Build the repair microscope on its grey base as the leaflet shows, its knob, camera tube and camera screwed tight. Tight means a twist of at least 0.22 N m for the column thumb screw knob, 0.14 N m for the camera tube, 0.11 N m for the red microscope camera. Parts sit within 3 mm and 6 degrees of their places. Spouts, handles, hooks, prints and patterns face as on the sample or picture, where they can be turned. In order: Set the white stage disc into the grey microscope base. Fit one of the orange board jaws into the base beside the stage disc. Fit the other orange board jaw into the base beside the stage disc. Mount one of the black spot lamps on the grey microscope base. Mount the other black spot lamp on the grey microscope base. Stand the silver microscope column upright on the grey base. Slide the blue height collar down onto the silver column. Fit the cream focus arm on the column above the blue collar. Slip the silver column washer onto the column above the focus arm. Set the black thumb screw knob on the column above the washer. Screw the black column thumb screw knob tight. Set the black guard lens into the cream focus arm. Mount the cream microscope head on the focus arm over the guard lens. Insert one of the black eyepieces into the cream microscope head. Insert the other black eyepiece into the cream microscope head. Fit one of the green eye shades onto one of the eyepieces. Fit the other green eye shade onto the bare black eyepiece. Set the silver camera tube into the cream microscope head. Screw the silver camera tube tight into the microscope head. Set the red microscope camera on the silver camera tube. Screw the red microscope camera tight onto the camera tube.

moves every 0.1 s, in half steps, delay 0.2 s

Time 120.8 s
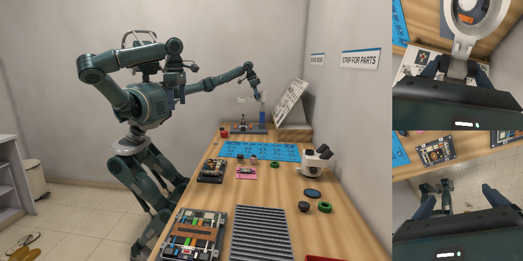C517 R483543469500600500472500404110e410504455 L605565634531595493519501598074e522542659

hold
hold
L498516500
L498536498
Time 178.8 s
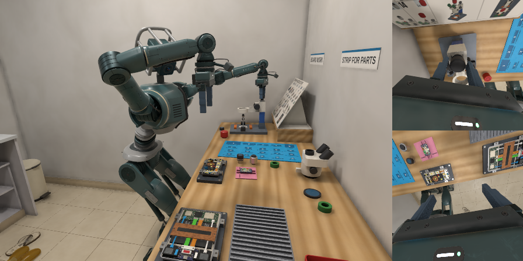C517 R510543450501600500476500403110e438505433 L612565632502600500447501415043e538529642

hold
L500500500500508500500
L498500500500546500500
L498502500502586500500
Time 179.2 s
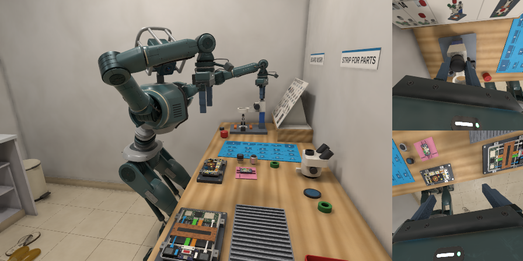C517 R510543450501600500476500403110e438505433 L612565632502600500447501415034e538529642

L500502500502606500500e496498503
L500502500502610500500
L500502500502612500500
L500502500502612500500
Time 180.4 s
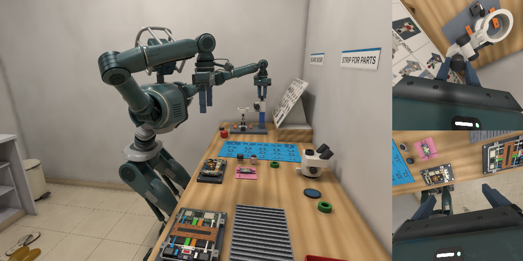C517 R510543450501600500476500403110e438504433 L612565632502600500455501589034e539530643

L500502500502612500500
L500502500502612500500e496496503
L502502500502612500500
L502502500502612500500
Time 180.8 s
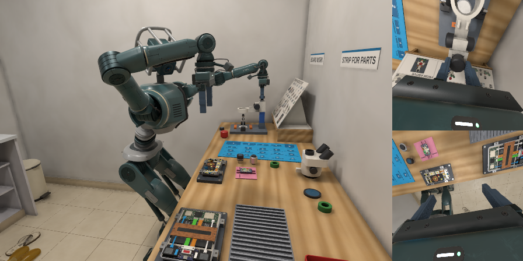C517 R510543450501600500476500403110e438504433 L612565632502600500534499594034e539531643

L502502500502612500500
L500502500502612500500
L500502500502612500500
L500502498502612500500
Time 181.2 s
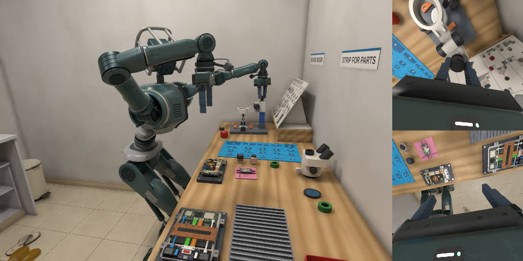C517 R510543450501600500476500403110e438504433 L612565632503600500591498540034e539530643

L500502498502612500500
L500502498502612500500
L500504500502612500500
L500504500502610500500
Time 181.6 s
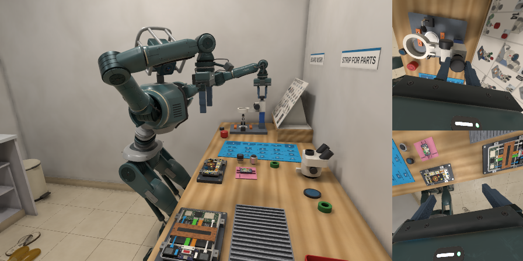C517 R510543450501600500476500403110e438504433 L612565632503600500592497462034e539531643

L500504500502610500500
L500504500502604500500
L500504500500568500500
hold
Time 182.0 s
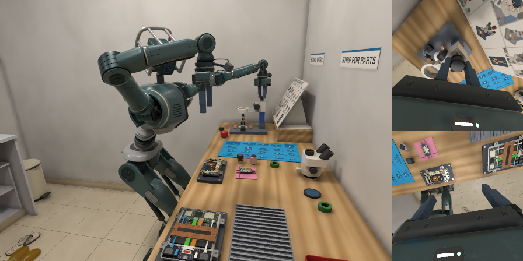C517 R510543450501600500476500403110e438504433 L612566632503600500537499407034e539532643

L500502500500504500500
hold
L500502500500500500510
L500502500500500500509
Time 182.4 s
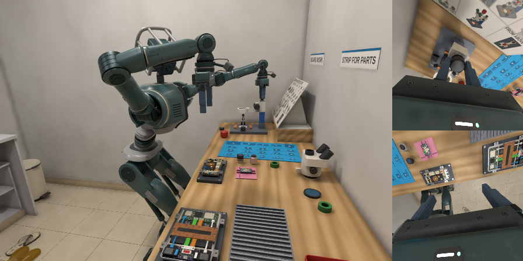C517 R510543450501600500476500403110e438504433 L612566632503600500507499400034e539532643

hold
hold
L500500500500492500500
L500500500498456500500
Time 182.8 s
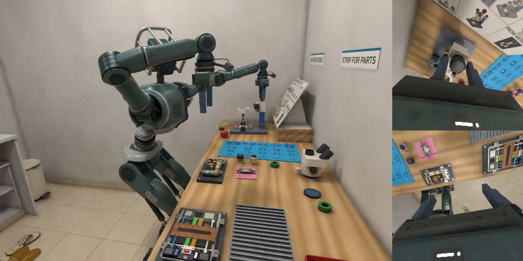C517 R510543450501600500476500403110e438504433 L612566632503600500507500400043e539532643

L500500500498418500500e496492501
L500500500498398500500
L500498500498394500500
L500500500498394500500
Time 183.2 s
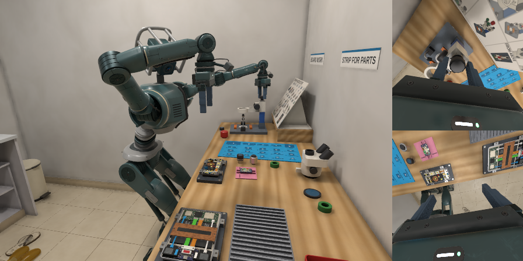C517 R510543450501600500476500403110e438504433 L612566632503600500545499411043e539531643

L500500500498394500500
L500500500498394498500
L500500500498392498500
L500500500498392500500
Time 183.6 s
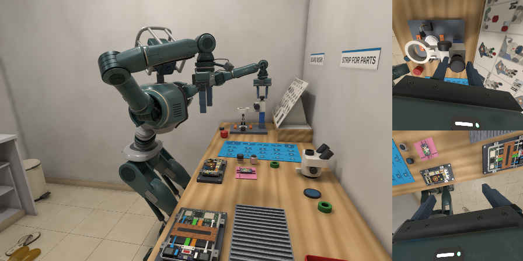C517 R510543450501600500476500403110e438504433 L612566632502600499594498467043e539531643

L500500500498394500500
L500500500498394500500
L500500500498394500500
L500500500498394500500
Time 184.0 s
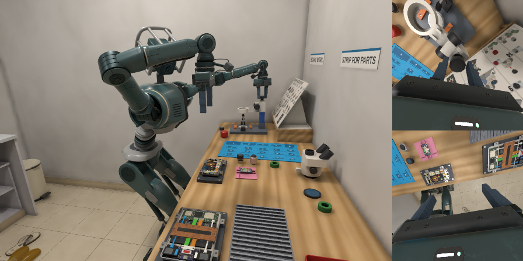C517 R510543450501600500476500403110e438504433 L612566632503600500590498543043e539531643

L500500498498394500500e498492498
L500500500498392500500
L500498500498392500500
L500500500498394500500
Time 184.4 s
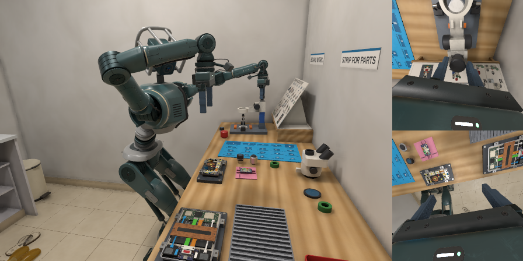C517 R510543450501600500476500403110e438504433 L612566632502600500535500594043e539531643

L500500500498394500500
L500500500498394500500
L500500500498394500500
L500500500498394500500
